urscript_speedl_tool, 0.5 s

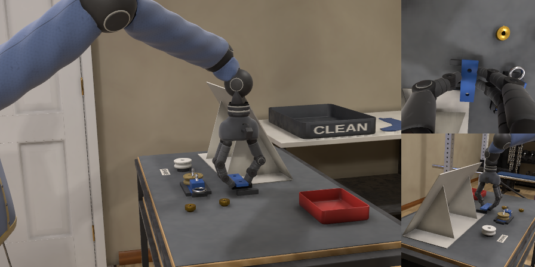R 94 407 1390, -1 100 -1, -98 -1 -21, 29, tips 0 -25 176, 15 27 178, -15 26 178. Camera 464, -1 20 98, 100 3 0

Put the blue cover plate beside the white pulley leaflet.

speedl(in_tool([0.000, 0.000, 0.022, 0.00, 0.00, 0.00]), a=5)
rq_move(231)
set_thumb([0.000, -0.003, 0.002])
set_index([0.000, 0.000, 0.000])
set_middle([0.000, 0.000, 0.000])
